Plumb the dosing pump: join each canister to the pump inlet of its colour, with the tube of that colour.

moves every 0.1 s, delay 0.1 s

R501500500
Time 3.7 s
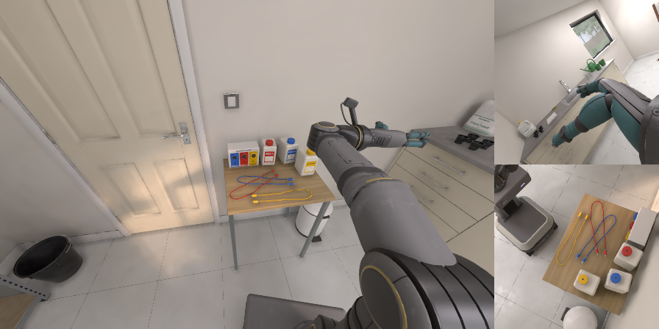C538 R600548347577506563563497423081t513490603i518589604m503590605e545550260

Rm500499500
Ri498500500m500484499
Ri496500500m500463488
Ri496500500m501452468
Ri497500500m502462463
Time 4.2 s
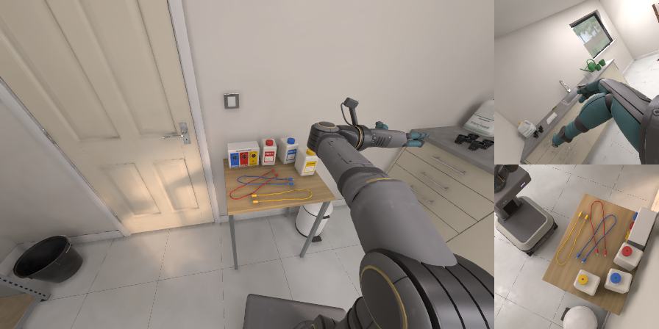C538 R601548347577506563563497423074t513490603i515589604m503564600e545550260

Rm502482471
hold
Rm500498494
Rm500500496
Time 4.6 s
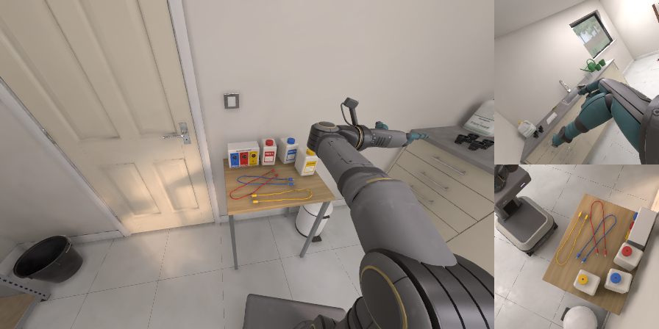C538 R601548347577506563563497423061t513490603i513589604m505537566e545550260

B503500502
B513499507
B526499515
B539498523
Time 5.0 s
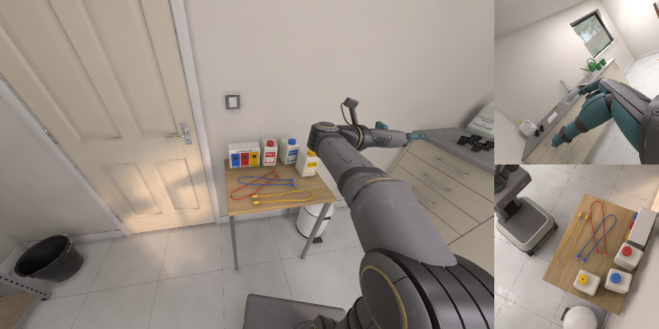C538 R600547349577506564564497423061t513489603i513589604m505537563e545550261

B550498530
B559498535
R501500502 B565499539
B568499541
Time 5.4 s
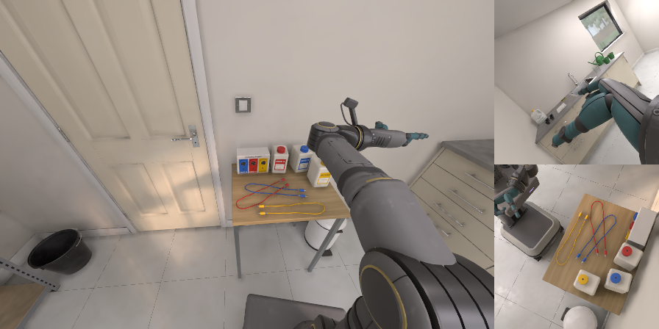C539 R597550352577506564564497423061t513489603i513589604m505537563e542551262

B569499542
B567498540
B563498537
B555498533
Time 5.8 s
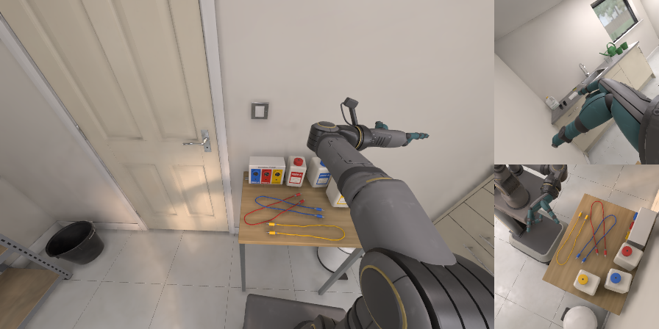C538 R599551352577506564564497423061t513489603i513589604m505537563e544552261

B545499528
B534499520
B521499512
hold
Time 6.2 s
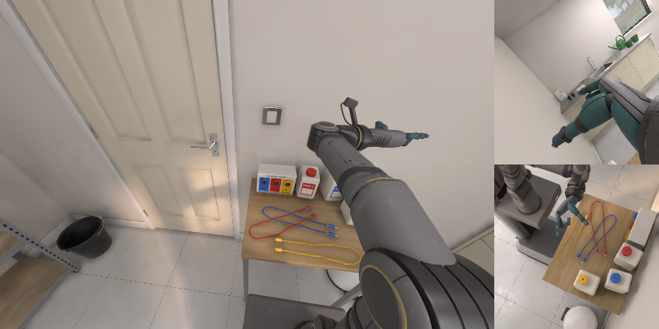C538 R598547350578506563563497422061t513489603i513589604m505537563e542549261

hold
hold
hold
hold
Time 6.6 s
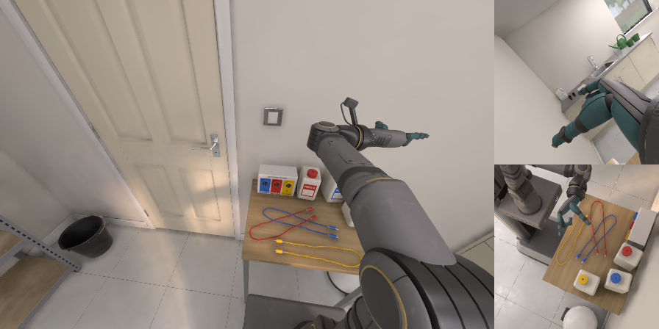C538 R599547349578506562562497422061t513489603i513589604m505537563e542549262

R492502502495497504500t500504501i499497501
R482504502490493509500t500509501i499491501
R473509503485490513500t500511501i500489501
R468514503484489514500t500513500i500489500
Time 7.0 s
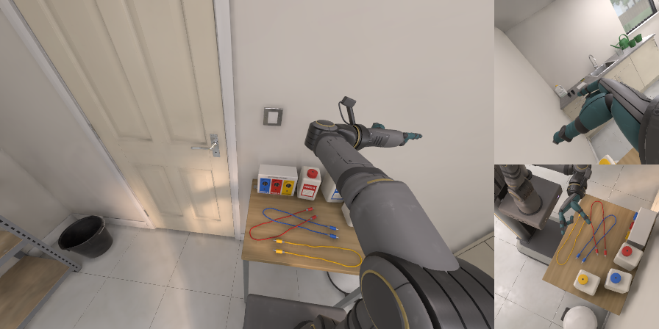C538 R595548349575514565566496425052t513495604i512583605m505537563e542549261

R466521503483489515500t500512500i500488500
R463526503483489515500t500512500i500488500
R461531502483489515500m500500499
R458535501483488515500t501525496i502475496m500500497
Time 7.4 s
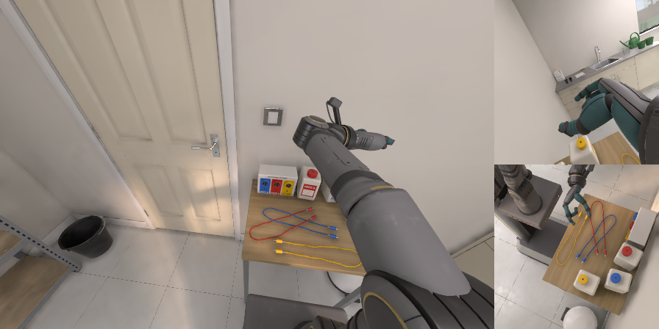C538 R584556350563538568575494434031t513509605i513568605m505537563e540549257

R457540499483488515500t500502500i500498500m500499500
R455543497483489515500t501516497i502485497m500500499
R454545496483489515500t499491501i499511501m500500502
R453546495483489515500i499508501
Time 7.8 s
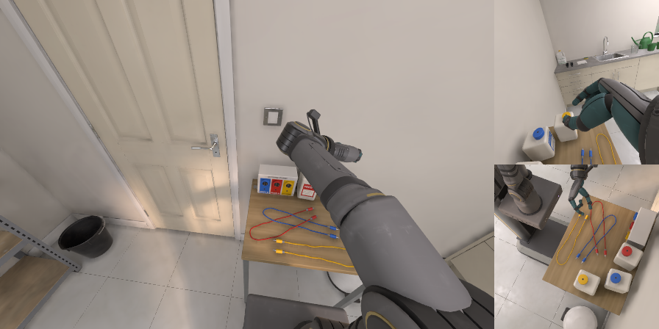C538 R569569350546559566584496445011t513522603i514555604m505536561e539549255

R453546494483489515500m500500501
R453547494483489515500
R453547493483489515500
R454546493483489515500
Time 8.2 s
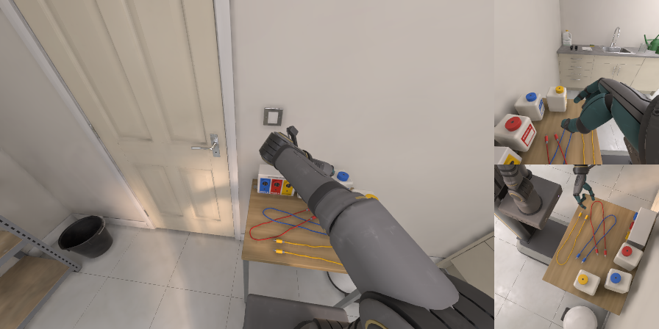C538 R553585348528577558590501456025t512514604i513565605m505536562e539549255

R456544493483489514500
R460541494484490514500
R466536496486491512500
R472531498488492511500
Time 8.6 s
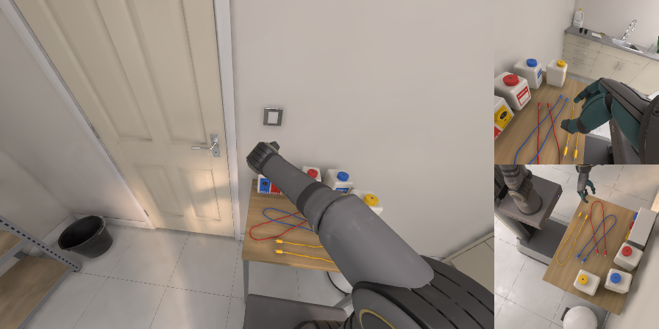C538 R538600345509589545594508466025t512513604i513565605m505536562e539549258

R478524500490493509500
R485518501492495507500
R491511501495497505500
hold
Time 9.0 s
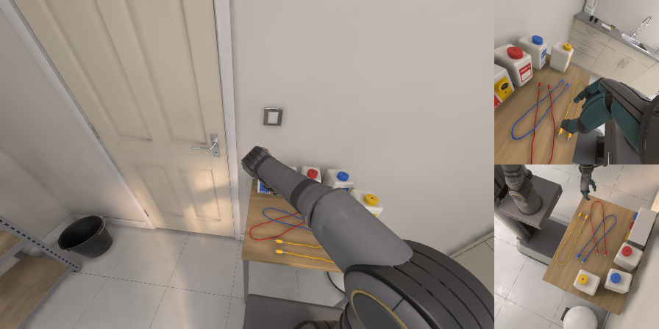C538 R530608344497594535595514472025t512513604i513565605m505536562e539549262

hold
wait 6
R502500501
hold
hold
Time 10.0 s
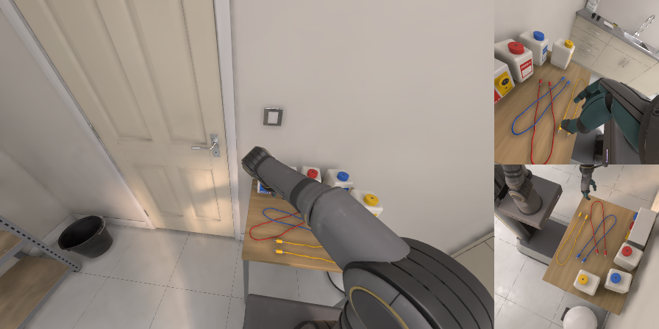C538 R530609344495594534595515472025t512513604i513565605m505536562e539549263

R506506506498493497500t500505500i500495500
R510511510496486494500t501514498i501486498m500500499
R514517514494480492500t500502500i500498500m500501500
R516518516493478491500t501507499i501492498m500500499
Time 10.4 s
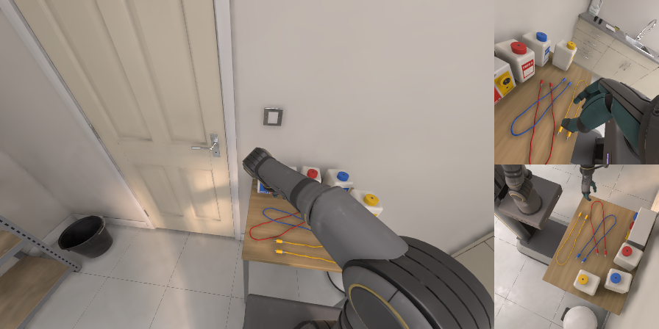C538 R531610346496595532597512477019t512517604i513561605m505536562e539549264

R516518516493477491500t500497501i500503501m500500501
R517517516493477490500
R517517516493477490500
R517516516493477490500
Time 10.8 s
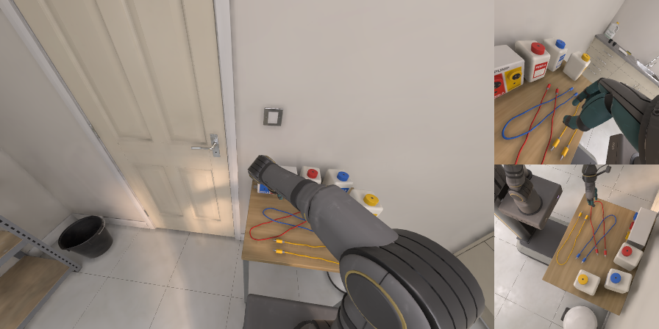C538 R536616350498597523600501502015t513520604i513558605m505536562e539550266

R517516516493477491500
R518516516493477491500
R518516515493477491500
R519516515493477491500
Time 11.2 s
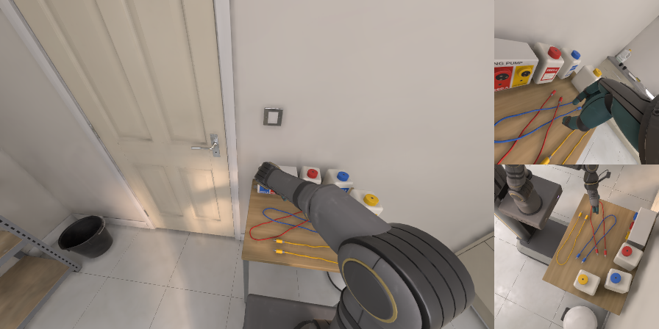C538 R542621355504599516596492527017t513519604i513560606m505536563e540550269

R519516515494477491500
R519516515494477491500
R518516515494477491500
R519516515493477490500
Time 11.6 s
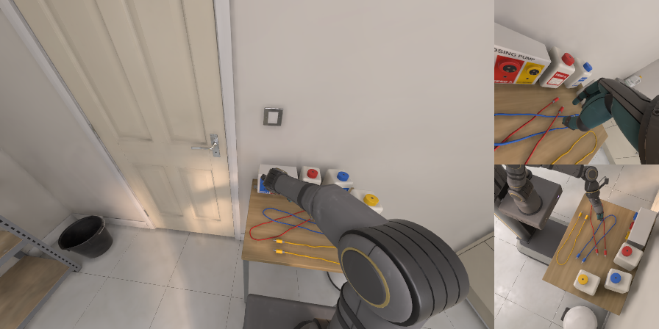C538 R548627360511599510584486552017t513519605i513560606m505536563e541551271

R519517515493477490500
R519517514493477491500
R519517514493477491500
R519518514493477491500
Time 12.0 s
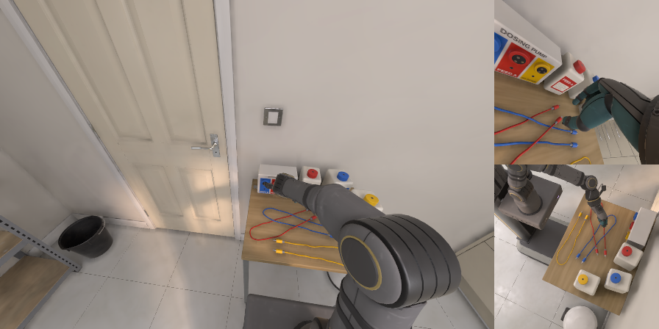C538 R554632364520598506566482573017t513519605i513560606m505536563e543551274

R519519514493477491500
R519519514493477491500
R520520513493477491500
R519521513494477491500
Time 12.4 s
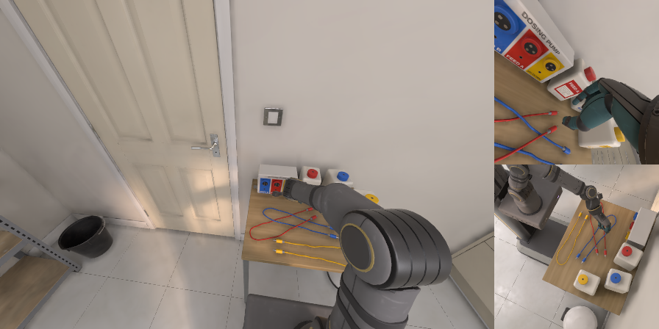C538 R560638369528596504544484588017t513519605i513560606m505536563e545553278

R519522512494477491500
R519523512494477491500
R519524512493477490500
R519525512493477490500
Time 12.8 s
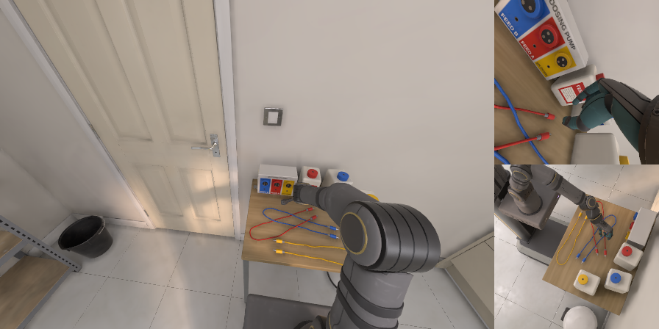C538 R566645373537593505518487598017t513519605i513560606m505536563e548555283

R519526512493477490500
R518526511493478491500
R516524510494480492500
R513520508495484494500
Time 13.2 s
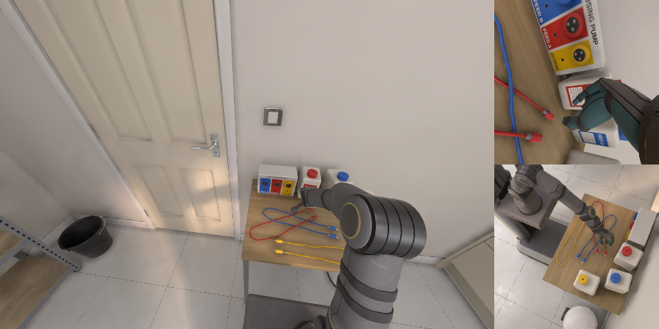C538 R572653377545589508492495600017t513519605i513560606m505536563e552559289

R508513505497489496500
hold
hold
hold
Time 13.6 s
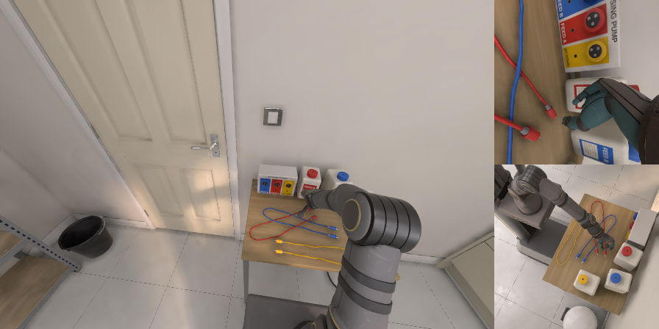C538 R576659378549587511477501597017t513519605i513560606m505536563e555562292

hold
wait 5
R501506499
R502513498
R503521498
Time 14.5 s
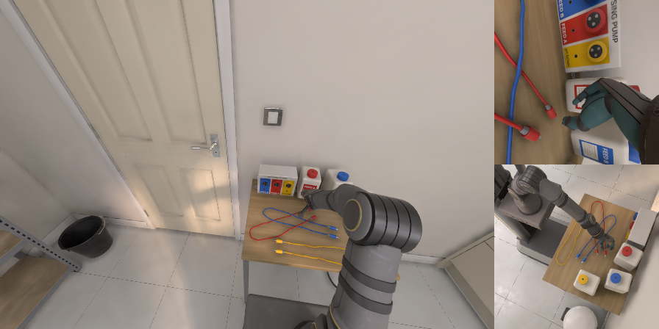C538 R576659379549586512476500597017t513519605i513560606m505536563e556562292

R503524498
R502523499501500501500
R502520499e518513507
R501516500e514511506
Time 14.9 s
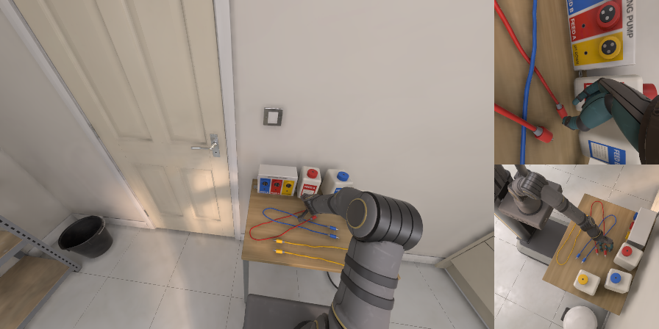C538 R577666378549586512477500597017t513519605i513560606m505536563e561566295

R502513500500500500500e510509505
Re505506503
hold
hold
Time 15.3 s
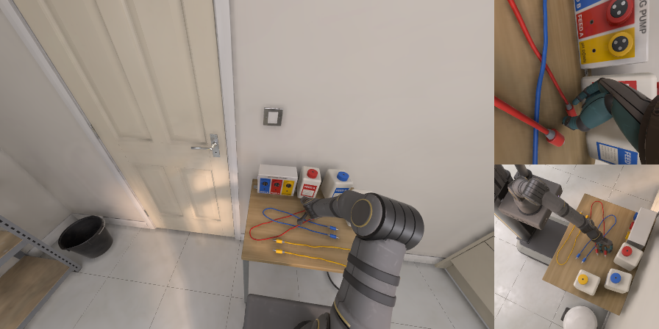C538 R577670378549587512477500597017t513519605i513559606m505536563e564569296

Rt500504500i499496500
Rt500506500i500494500
hold
Rt501505500i501493500
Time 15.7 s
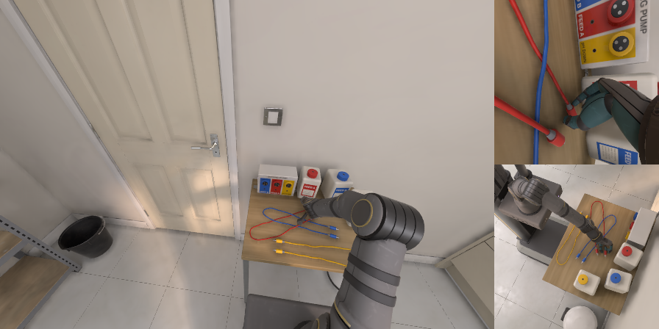C538 R577670378549587512477500597013t512522605i512557606m505536563e565569296

Rt501505500i501492500
Rt501505500i501492499
Rt500505500i501490499
Rt500505500i501491499
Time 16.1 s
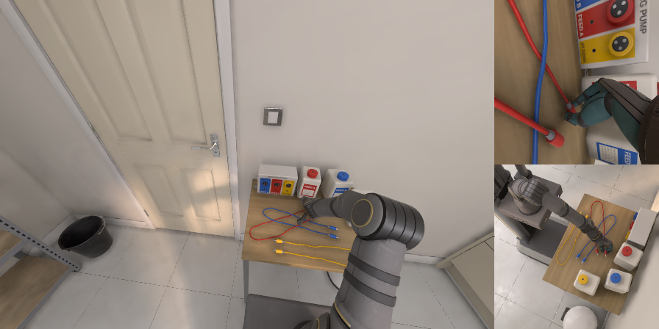C538 R577670378549586512477499597005t513527605i513552606m505536563e565569296

Rt501508497i502488496m500500499
Rt502517493i504480491m500500497
Rt503524489i505474487
R500504499m500500497
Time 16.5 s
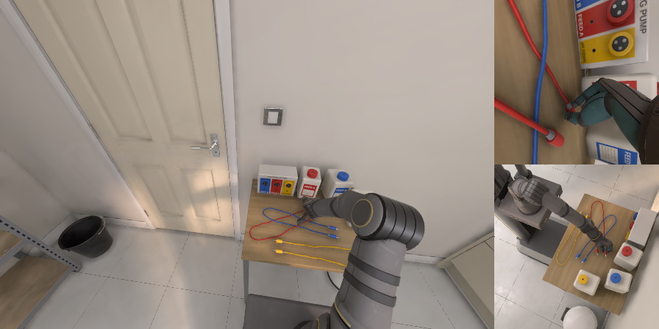C538 R577670378549586512477499597003t513528604i514549606m505537561e565569296

R500505499t503524490m500500497
R500504499
R500503499m500500497
hold
R500502499
